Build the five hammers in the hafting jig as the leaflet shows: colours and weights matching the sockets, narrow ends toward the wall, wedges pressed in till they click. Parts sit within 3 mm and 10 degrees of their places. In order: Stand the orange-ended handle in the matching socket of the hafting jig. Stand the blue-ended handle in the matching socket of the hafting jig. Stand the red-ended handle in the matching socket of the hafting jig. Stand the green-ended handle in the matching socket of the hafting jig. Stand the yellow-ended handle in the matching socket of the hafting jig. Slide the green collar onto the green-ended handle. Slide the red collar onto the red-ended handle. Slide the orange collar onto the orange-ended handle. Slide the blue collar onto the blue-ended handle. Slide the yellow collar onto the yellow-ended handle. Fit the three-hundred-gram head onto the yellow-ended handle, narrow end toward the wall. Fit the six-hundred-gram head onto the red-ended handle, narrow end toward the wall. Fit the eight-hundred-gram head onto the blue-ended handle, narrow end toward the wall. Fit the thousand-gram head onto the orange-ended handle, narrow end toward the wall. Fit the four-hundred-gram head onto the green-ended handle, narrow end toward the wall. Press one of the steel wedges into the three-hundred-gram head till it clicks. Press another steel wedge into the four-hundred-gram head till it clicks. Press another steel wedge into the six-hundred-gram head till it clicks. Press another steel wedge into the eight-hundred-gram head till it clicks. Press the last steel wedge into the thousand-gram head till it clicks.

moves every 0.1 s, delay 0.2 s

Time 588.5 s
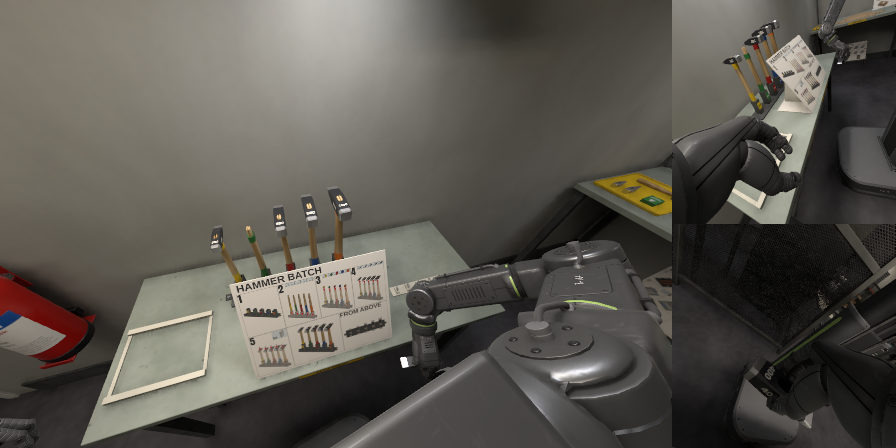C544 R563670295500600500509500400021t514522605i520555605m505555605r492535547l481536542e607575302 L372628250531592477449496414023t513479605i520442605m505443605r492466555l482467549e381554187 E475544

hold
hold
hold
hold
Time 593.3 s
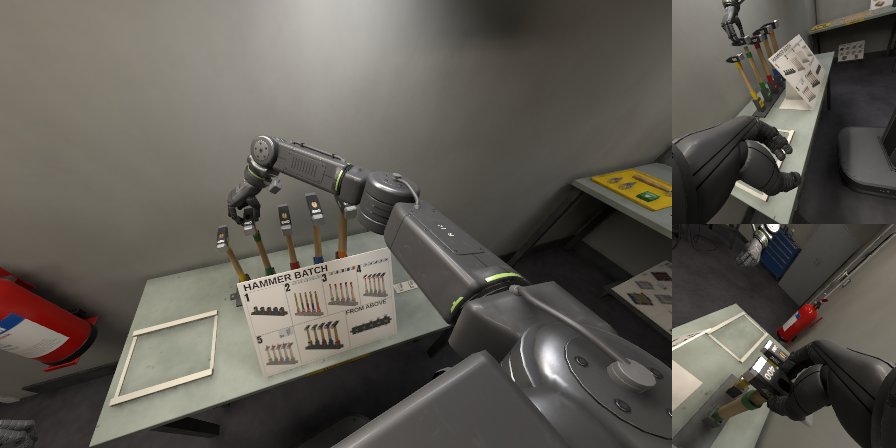C544 R444600363500600500404500472021t513522604i520555605m505555605r492536547l481536542e527560330 L372628250531592477449496414023t513479605i520442605m505443605r492466555l482467549e381553186 E475544

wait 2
R503498498
R505499497499500501500
R507500496
R507502497
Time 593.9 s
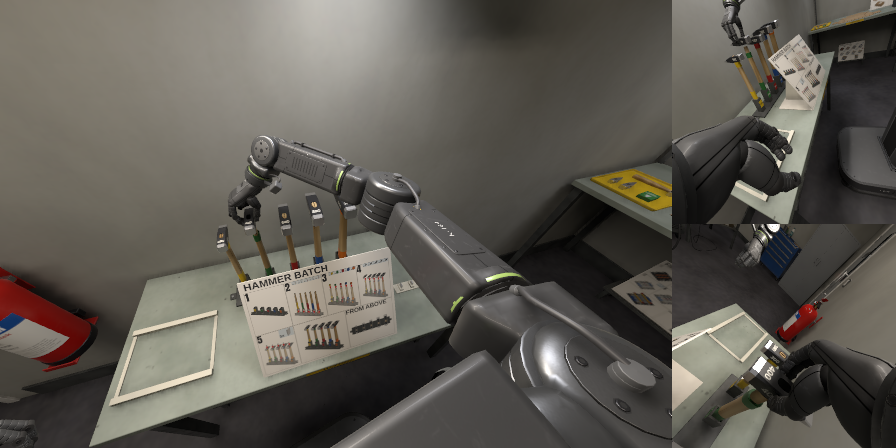C544 R444600363500600500404500472021t513522604i520555605m505555605r492536547l481536542e527560330 L372628250531592477449496414023t513479605i520442605m505443605r492466555l482467549e381553186 E475544

R505503498499500501500
R503505499
R502505499
R501505499
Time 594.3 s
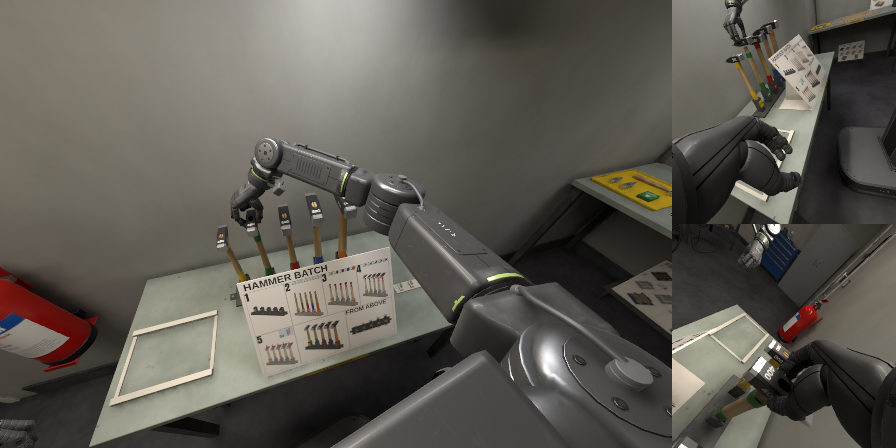C544 R446601362499600500404499472021t513522604i520555605m505555605r492536547l481536542e530562330 L372628250531592477449496414023t513479605i520442605m505443605r492466555l482467549e381553186 E475544

R502505499
R502505499
R502505498
R502505499
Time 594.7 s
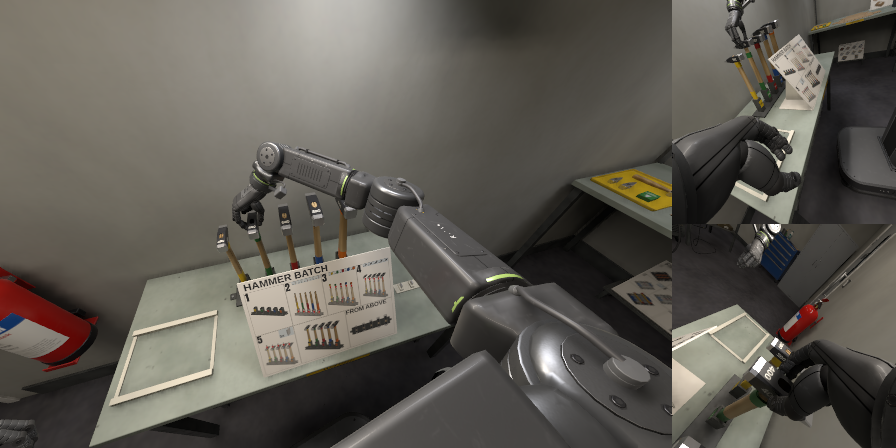C544 R446604362499600499404498472021t513522604i520555605m505555605r492536547l481536542e530563330 L372628250531592477449496414023t513479605i520442605m505443605r492466555l482467549e381553186 E475544

R502505498
R502505499
R502505499
R502505499
